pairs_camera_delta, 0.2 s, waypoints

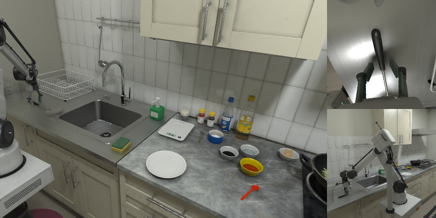R -934 -50 1555, -6 90 44, 50 -35 79, 49. Base. Camera 1571, 6 -90 -44

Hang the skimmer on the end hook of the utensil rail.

position x=+0 y=+6 z=+3 | base forward=+0 left=+0 turn_left=+0.0
